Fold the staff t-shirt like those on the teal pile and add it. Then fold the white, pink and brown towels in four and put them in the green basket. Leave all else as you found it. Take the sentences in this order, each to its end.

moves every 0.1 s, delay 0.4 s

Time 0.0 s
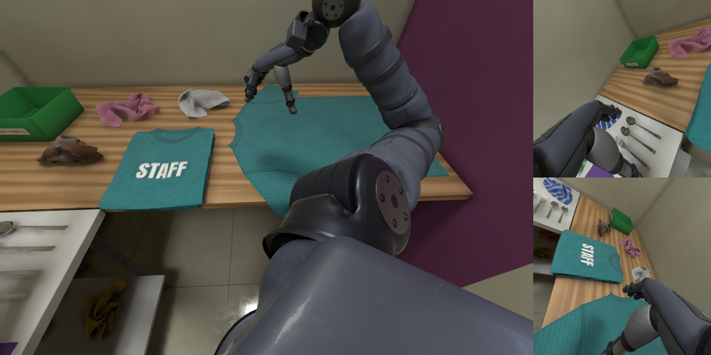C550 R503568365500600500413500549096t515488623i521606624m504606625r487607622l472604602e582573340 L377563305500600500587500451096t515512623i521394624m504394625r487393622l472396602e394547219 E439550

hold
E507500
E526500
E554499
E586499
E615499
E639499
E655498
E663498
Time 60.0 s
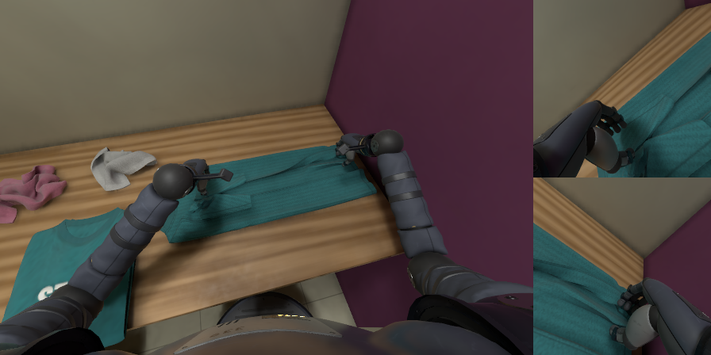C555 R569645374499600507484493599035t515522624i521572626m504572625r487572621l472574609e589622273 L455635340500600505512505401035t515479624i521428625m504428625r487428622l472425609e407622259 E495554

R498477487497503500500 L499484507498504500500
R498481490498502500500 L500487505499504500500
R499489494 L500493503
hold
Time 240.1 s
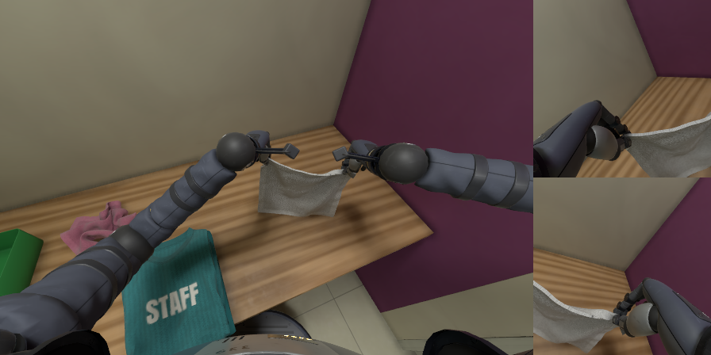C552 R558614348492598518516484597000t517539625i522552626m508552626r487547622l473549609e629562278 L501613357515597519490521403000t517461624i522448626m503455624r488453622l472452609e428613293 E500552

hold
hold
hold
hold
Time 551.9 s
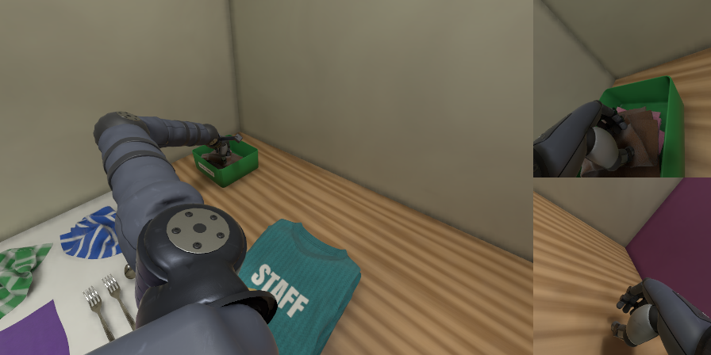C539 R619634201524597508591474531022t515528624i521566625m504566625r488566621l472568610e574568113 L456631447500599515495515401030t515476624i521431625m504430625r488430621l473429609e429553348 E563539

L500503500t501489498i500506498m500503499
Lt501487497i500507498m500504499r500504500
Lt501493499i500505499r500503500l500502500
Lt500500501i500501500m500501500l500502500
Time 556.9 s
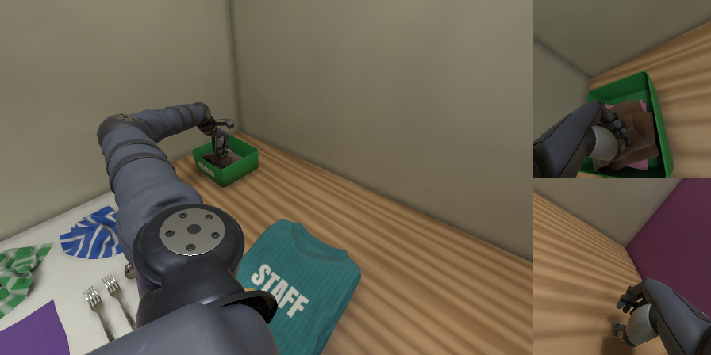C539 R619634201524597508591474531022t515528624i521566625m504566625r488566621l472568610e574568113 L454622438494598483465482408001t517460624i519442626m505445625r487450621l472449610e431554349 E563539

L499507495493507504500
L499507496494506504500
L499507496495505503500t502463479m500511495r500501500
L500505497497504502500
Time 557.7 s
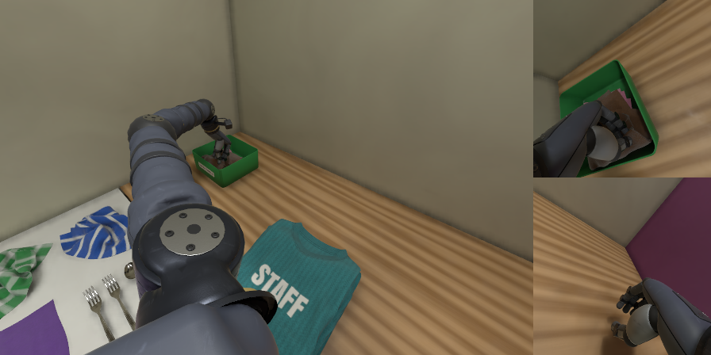C539 R619634201524597508591474531022t515528624i521566625m504566625r488566621l472568610e574568113 L453626433478592467449460424001t519460624i521443626m505446625r487451621l472449610e440557355 E563539

Lt502462478i499525488
Lm501510495
hold
hold
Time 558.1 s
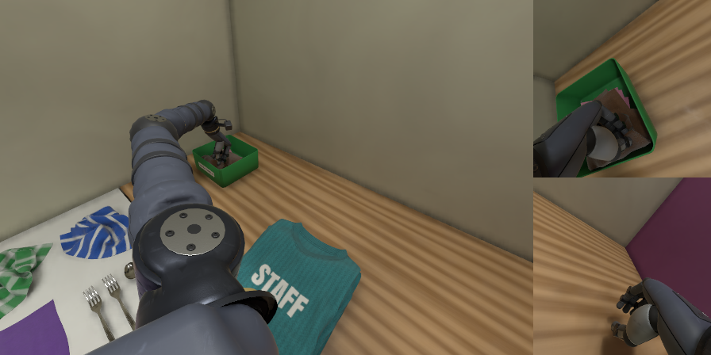C539 R619634201524597508591474531022t515528624i521566625m504566625r488566621l472568610e574568113 L453627433477591466448459425001t518461624i520443626m504447625r487451621l472450610e440557356 E563539

hold
L500498501501500499500t501467483i499522490m500509496
L499494502502500498500t500471487i499519492m500507497
L499491503503499498500t500474489i499517493
L499490504504499498500t500476490i500516494m501506497r500501500
L499489504504499497500t500478491i500516494m501506497
L499488504505499496500t500479491i500515494
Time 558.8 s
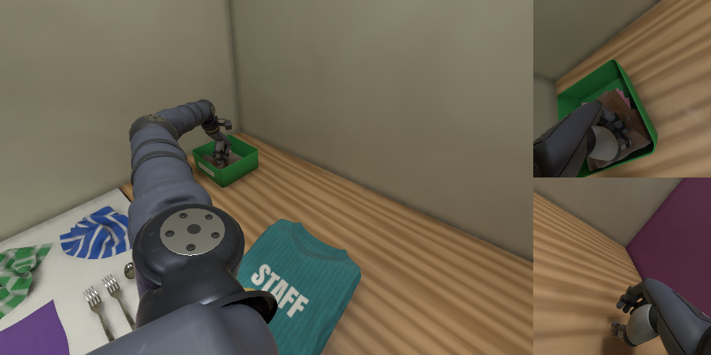C539 R619634201524597508591474531022t515528624i521566625m504566625r488566621l472568610e574568113 L453626433478592468447461424001t518461624i520443626m503447625r487451621l472450610e439557355 E563539

L499486505506499496500t499479492
L498485505506499496500t499480492m500505497
L498485505506499496500i500515495
L499484505506498496500t499481493
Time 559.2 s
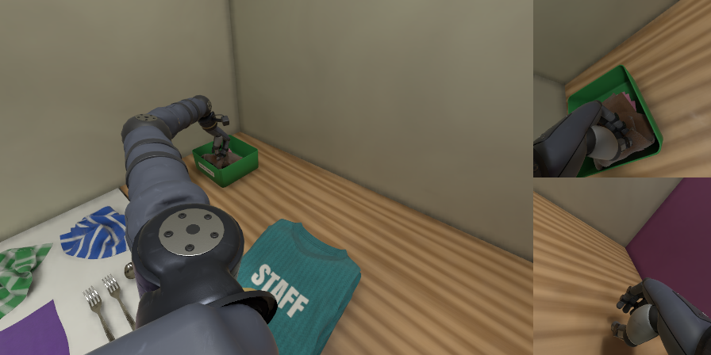C539 R619634201524597508591474531022t515528624i521566625m504566625r488566621l472568610e574568113 L452621435483595473447468421002t519461625i521443627m504446625r487452621l472450610e436556353 E563539

L499484505504497495500i500515495
L498484505502496494500m501506498
L498484505502495493500l500501500
L499484505502495493500
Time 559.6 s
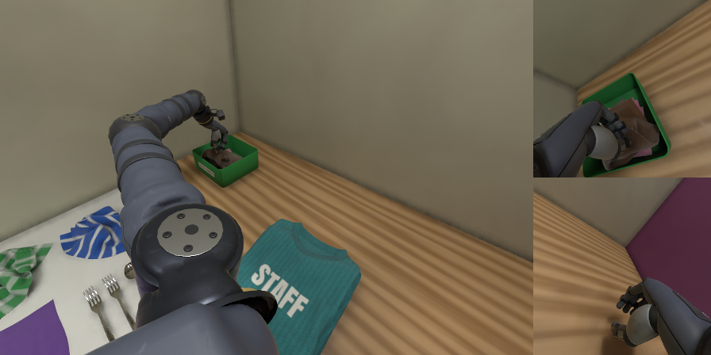C539 R619634201524597508591474531022t515528624i521566625m504566625r488566621l472568610e574568113 L452614438489598482447479418002t518461625i520442627m503445625r487452621l472450610e432555350 E563539

L498484505502495494500
L498485504502495494500
L499487503502495495500
L499487503502496495500
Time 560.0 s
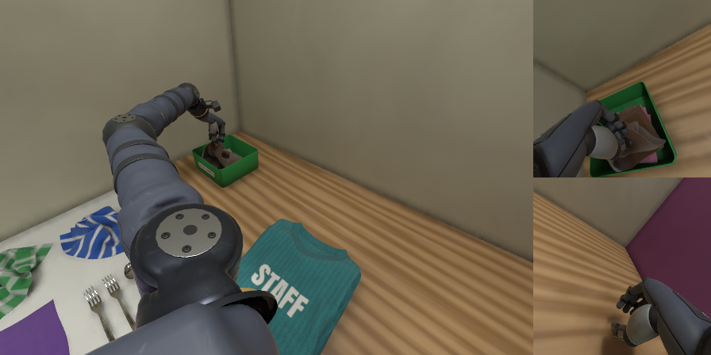C539 R619634201524597508591474531022t515528624i521566625m504566625r488566621l472568610e574568113 L452607440499599485451486414002t518461625i521442627m504445626r487452621l472450610e431554349 E563539

L499488503501497495500r500501500
L499490503501497496500
L500492502501497497500
L500493502501497497500
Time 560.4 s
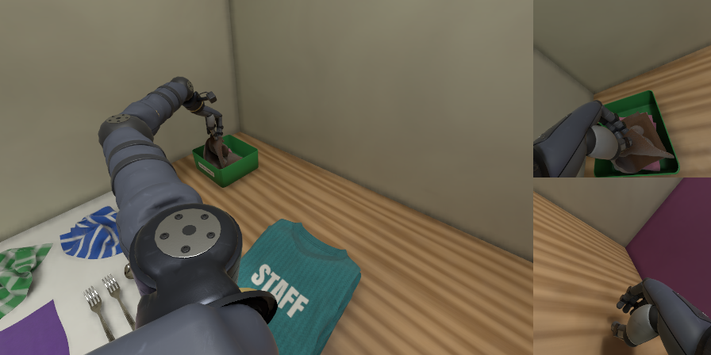C539 R619634201524597508591474531022t515528624i521566625m504566625r488566621l472568610e574568113 L452601442508599488456493410002t518461625i521442627m504445626r487452621l472451610e430554349 E563539

L500496501
hold
hold
hold
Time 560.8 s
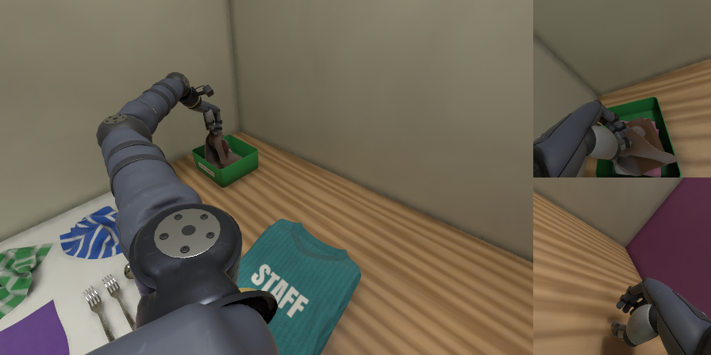C539 R619634201524597508591474531022t515528624i521566625m504566625r488566621l472568610e574568113 L452597443514598490460496408002t518461625i521442627m504445626r487453622l472451610e429554348 E563539

hold
L500500499
hold
hold
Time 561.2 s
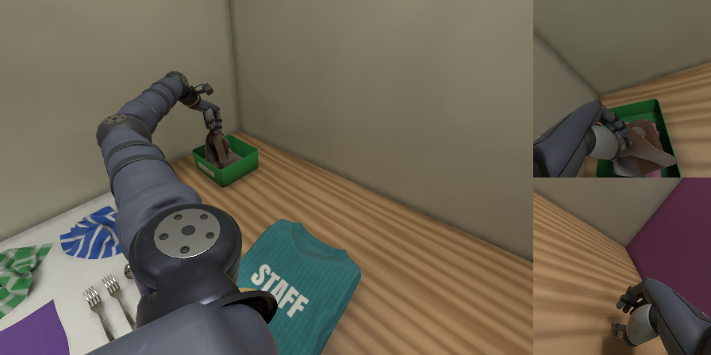C539 R619634201524597508591474531022t515528624i521566625m504566625r488566621l472568610e574568113 L452596443515598490460496408002t518461625i521442627m504445626r487453622l472451610e429554348 E563539

hold
hold
hold
hold
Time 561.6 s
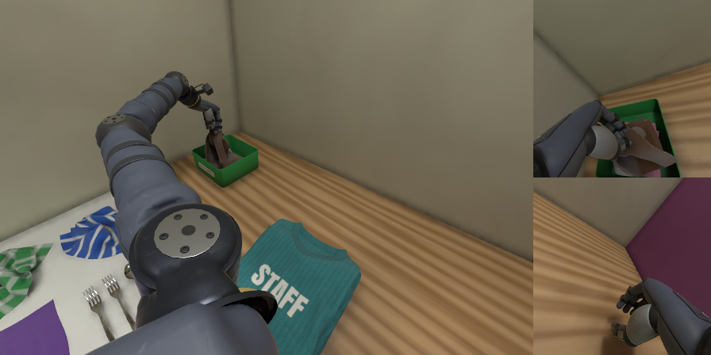C539 R619634201524597508591474531022t515528624i521566625m504566625r488566621l472568610e574568113 L452596443514598490460496408002t518461625i521442627m504445626r487453622l472451610e429554348 E563539

hold
L500497500500500499500
L500493500500499497500
L500489500500498496500
L500486500501498496500
L501485500501498495500
L501484500500497495500
L501482501500497494500
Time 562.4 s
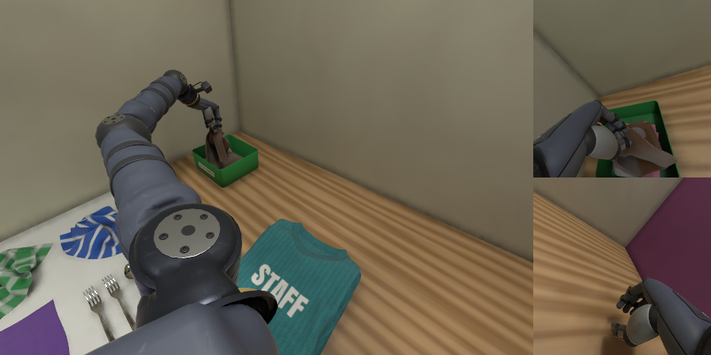C539 R619634201524597508591474531022t515528624i521566625m504566625r488566621l472568610e574568113 L452594443518598490461498408002t518461625i521442627m504445626r487453622l472451610e429554348 E563539

L501481500500497494500
L501480499500497493500
L501479499500497493500
L501478498500497494500
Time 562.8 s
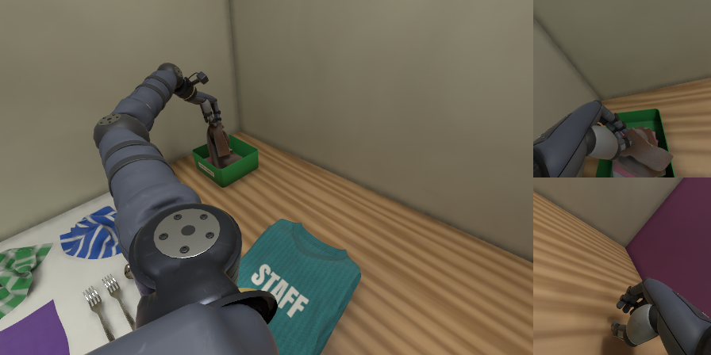C539 R619634201524597508591474531022t515528624i521566625m504566625r488566621l472568610e574568113 L452587443525597491465500406002t518461625i521442627m504445626r487453622l472451610e429553348 E563539

L502479498500497494500
L502480497500498494500
L502480497500498494500
L502481497500498494500
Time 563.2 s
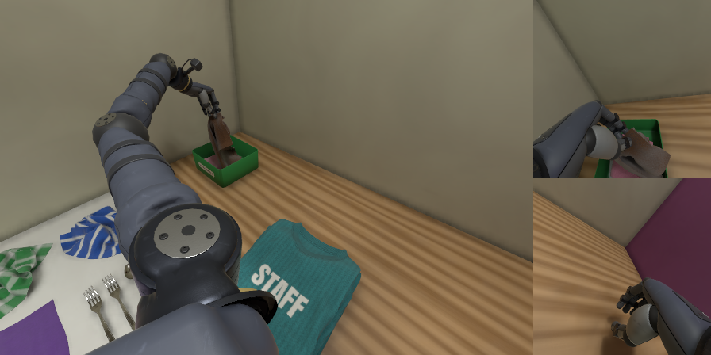C539 R619634201524597508591474531022t515528624i521566625m504566625r488566621l472568610e574568113 L453577443535593493469504405002t518461625i521442627m504445627r487453621l472451610e428552348 E563539

L502482497500498495500
L502484498500498495500
L502486498499498496500
L502488498499499497500
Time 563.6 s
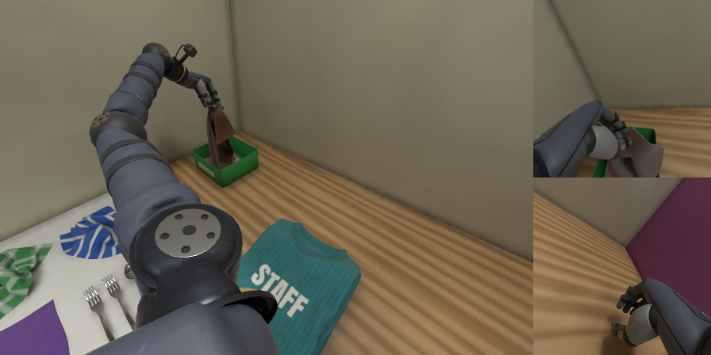C539 R619634201524597508591474531022t515528624i521566625m504566625r488566621l472568610e574568113 L455568442544590494473506404002t518461625i521442627m504445627r487453621l472451610e428552347 E563539

L502491498500499497500
L501495499
L500498499
hold
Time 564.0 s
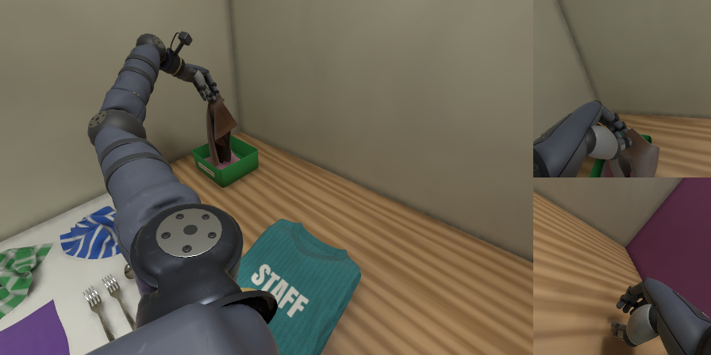C539 R619634201524597508591474531022t515528624i521566625m504566625r488566621l472568610e574568113 L456562441549587494476507403002t517461625i521442627m504445627r487453621l472451610e428551347 E563539

hold
hold
R500498500 L500498500
R500492500e500492500 L500492500e501494501
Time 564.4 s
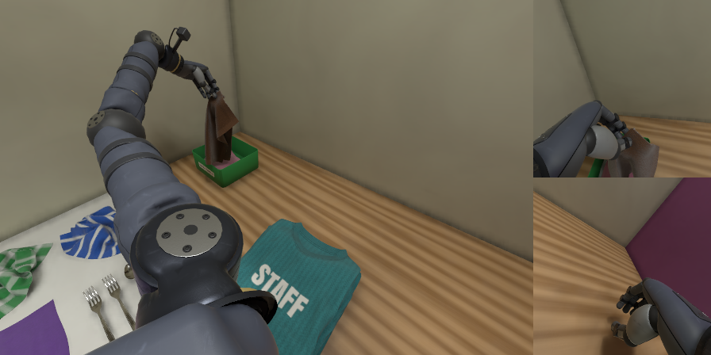C539 R619634201524597508591474531022t515528624i521566625m504566625r488566621l472568610e574568113 L456560441550586495477508403002t517461625i521442627m504445627r487453621l472451610e428551347 E563539

R500485500e500483500 L500485500e500486501
R500478499e500477500 L500478500e500478500
R500474499e500475499 L500473499e502476502
R500478500e500479499 L500477499e502480502
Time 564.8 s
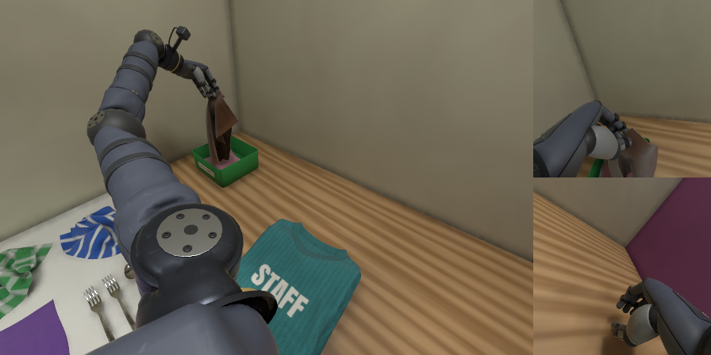C539 R619633201524597508591474531022t515528624i521566625m504566625r488566621l472568610e574568113 L456560441551586495477508403002t517461625i521442627m504445627r487453621l472451610e428551347 E563539

R500481500e500482500 L500481500e501482501
R500484500e500483500 L500483501e500482500
R500482500e500481500 L500482500e500481500
R500482500e500481500 L500482500e500482500
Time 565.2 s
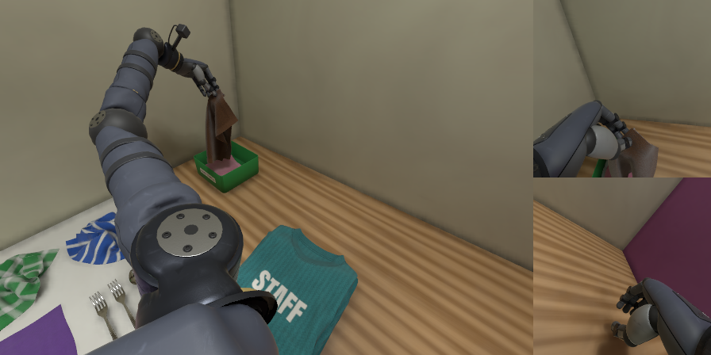C539 R619632201524597508591474531022t515528624i521566625m504566625r488566621l472568610e574567113 L456558441550586495477508403002t517461625i521442627m504445627r487453622l472451610e429551348 E563539

R500480499e500480500 L500480499e499480500
R500482499e500481500 L500482500e500481500
R500486500e500484500 L500485500e499484499
R500492500e500488501 L500491500e497486498
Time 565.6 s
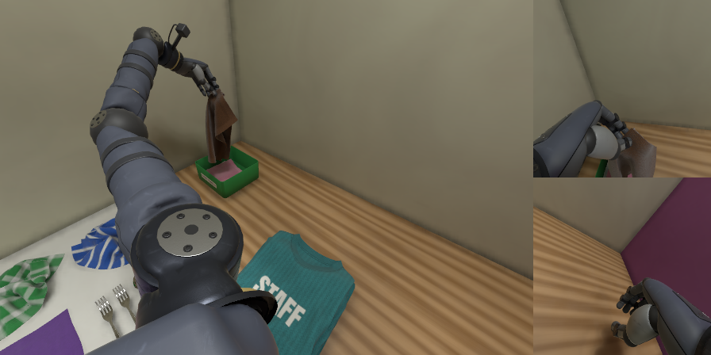C539 R619632201524597508591474531022t515528624i521566625m504566625r488566621l472568610e574567113 L456559441550586495477508403002t517461625i521442627m504445627r487453621l472451610e429551348 E563539

hold
hold
hold
hold
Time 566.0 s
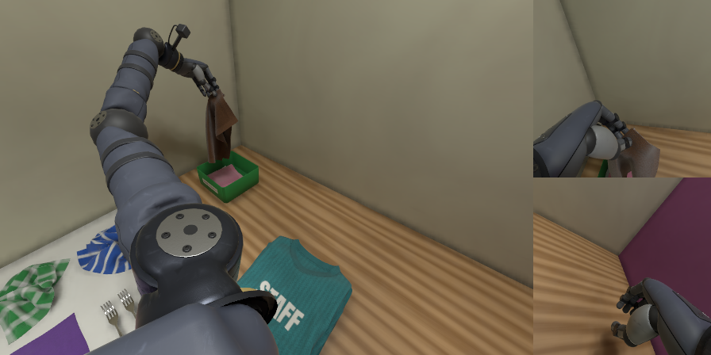C539 R619633201524597508591474531022t515528624i521566625m504566625r488566621l472568610e574568113 L456559441550586495477508403002t517461625i521442627m504445627r487453621l472451610e428552347 E563539

hold
hold
hold
R500500500
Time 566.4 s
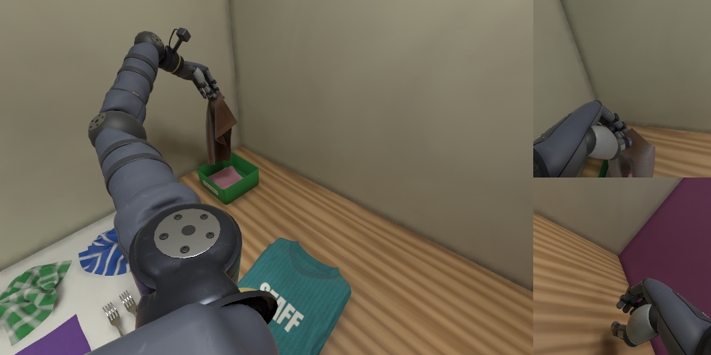C539 R619634201524597508591474531022t515528624i521566625m504566625r488566621l472568610e574568113 L456561441550586495477508403002t517461625i521442627m504445627r487453621l472451610e428552347 E563539

hold
hold
hold
hold
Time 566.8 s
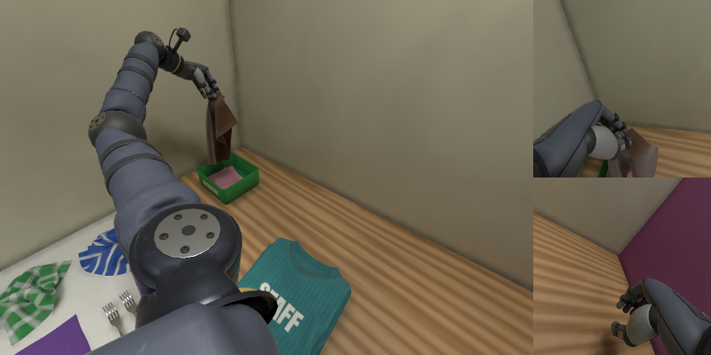C539 R619634201524597508591474531022t515528624i521566625m504566625r488566621l472568610e574568113 L456561441550586495477508403002t517461625i521442627m504445627r487453621l472451610e428552347 E563539

hold
hold
L506499495
L512499490500501500500
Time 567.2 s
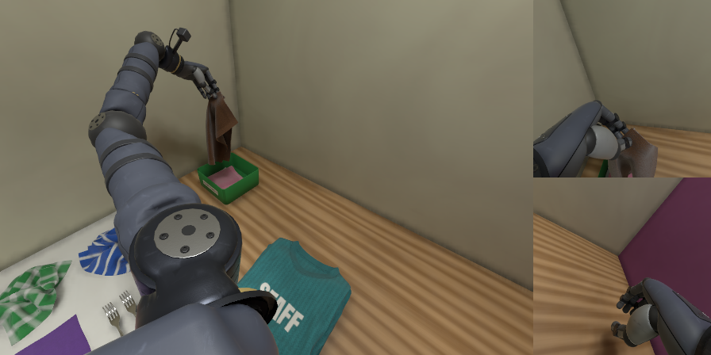C539 R619634201524597508591474531022t515528624i521566625m504566625r488566621l472568610e574568113 L456561441550586495477508403002t517461625i521442627m504445627r487453621l472451610e428552347 E563539

L515499487500502499500
L515499485
L517499485500502499500
L518499484
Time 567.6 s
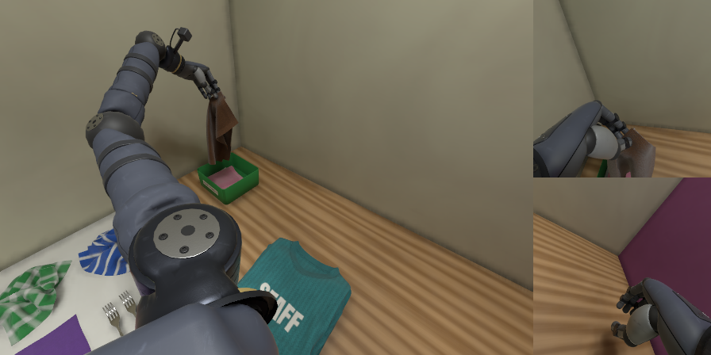C539 R619634201524597508591474531022t515528624i521566625m504566625r488566621l472568610e574568113 L458561439550586495476508403002t517461625i521442627m504445627r487453621l472451610e426552345 E563539

L520500483500502499500
L521500482500502499500
L521499481501502499500
L522499480500503499500
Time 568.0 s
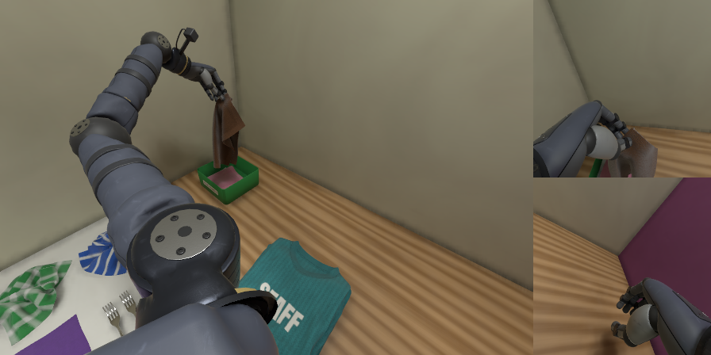C539 R619634201524597508591474531022t515528624i521566625m504566625r488566621l472568610e574568113 L466560433551586493474508404002t518461625i521442627m504445627r487453621l472451610e421553341 E563539

L524499479500503499500
L525500479500503499500
L526500478
L526499477500503499500
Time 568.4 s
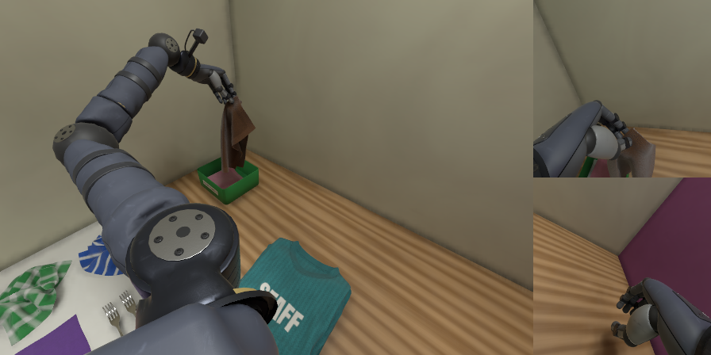C539 R619634201524597508591474531022t515528624i521566625m504566625r488566621l472568610e574568113 L474560425552585493471509405002t518461625i521442627m504445626r487453621l472451610e418553337 E563539

L527499476500503499500
L528499476500503499500
L529500475501503499500
L529500475500504499500
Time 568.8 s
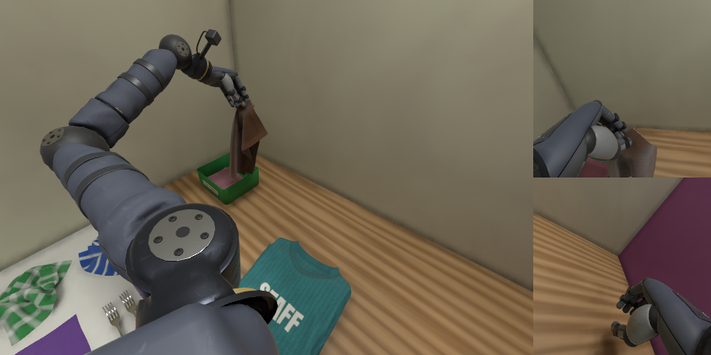C539 R619634201524597508591474531022t515528624i521566625m504566625r488566621l472568610e574568113 L486559415553585490467510406002t518461625i521442627m504445626r487453621l472451610e414553333 E563539

L530500474500504499500
L531500474500503499500
L531500473500503499500
L531500473500504499500
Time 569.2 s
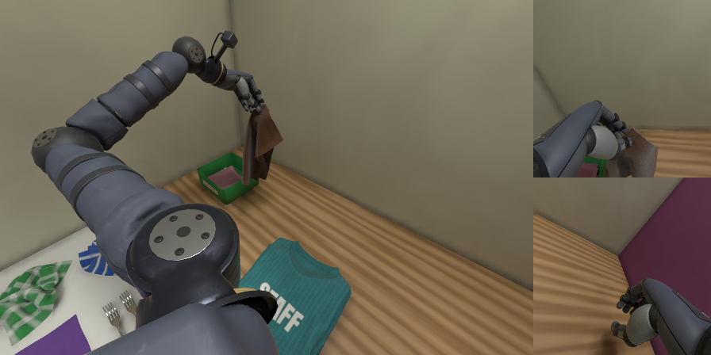C539 R619634201524597508591474531022t515528624i521566625m504566625r488566621l472568610e574568113 L497559405553584489464511407002t518461625i521442627m504445626r487453621l472451610e414553332 E563539

L532500473500505498500e505502507
L532501473500506499500
L533501473499507499500
L533501473499506499500
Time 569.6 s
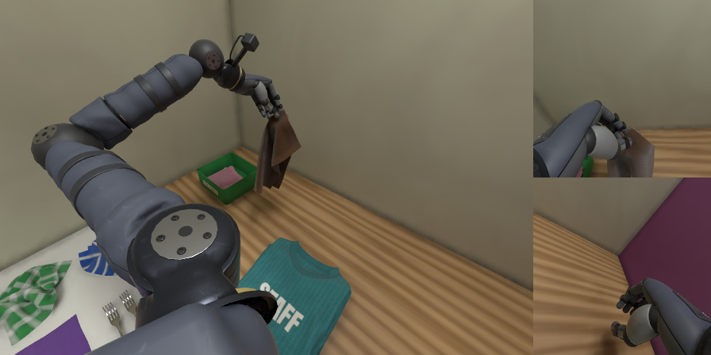C539 R619634201524597508591474531022t515528624i521566625m504566625r488566621l472568610e574568113 L512559392553583486459511410002t518461625i520442627m504445626r487453621l472451610e414551333 E563539

L533501472499506499500
L533501471499507499500
L532501472500507499500m500506497
L532501473500506499500
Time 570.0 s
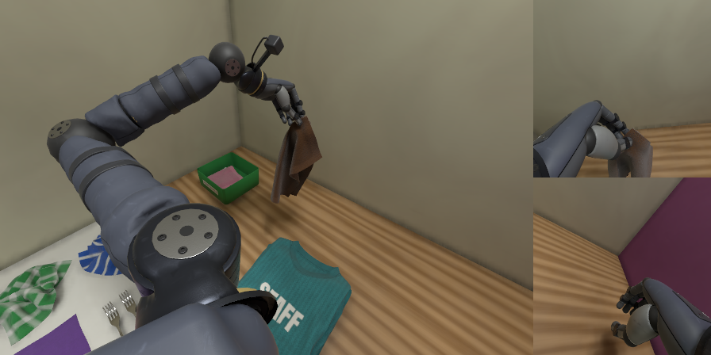C539 R619634201524597508591474531022t515528624i521566625m504566625r488566621l472568610e574568113 L526559381553582481451511414002t518461625i520443627m504446626r487453621l472451610e419551338 E563539

L532501473499506499500
L533502473499506500500m501506497
L533502473500507499500
L532502473500507499500
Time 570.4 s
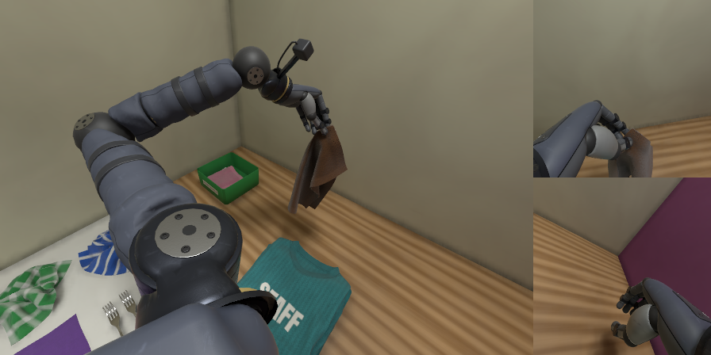C539 R619634201524597508591474531022t515528624i521566625m504566625r488566621l472568610e574568113 L540559368552582475443511419002t519461625i520443627m503446626r487453621l472451610e426551345 E563539

L531502473499506499500
L530502474499506499500
L530502474499506499500
L530503474499506500500
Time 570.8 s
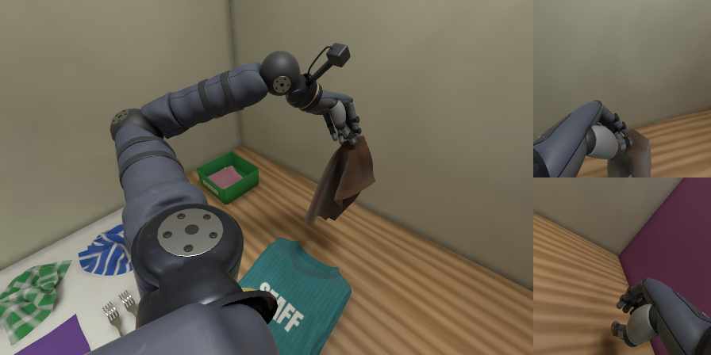C539 R619634201524597508591474531022t515528624i521566625m504566625r488566621l472568610e574568113 L554560356550581470435511424002t519462625i520443627m504447626r487453621l472451610e438553354 E563539

L530503475500506500500e537507514
L529502476500506499500e536505511
L528503477499506499500e535504508
L526504477499506500500
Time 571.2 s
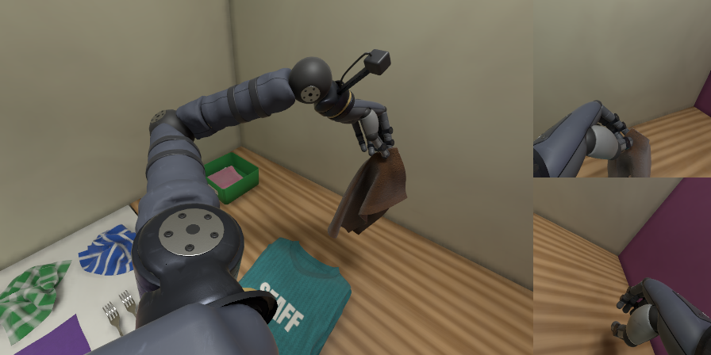C539 R619634201524597508591474531022t515528624i521566625m504566625r488566621l472568610e574568113 L567561345547580464429511430002t519462625i520443627m504447625r487453621l472451610e453557361 E563539

L526504477499506500500
L525506478499506500500
L524507478499505500500
L523507479499505500500
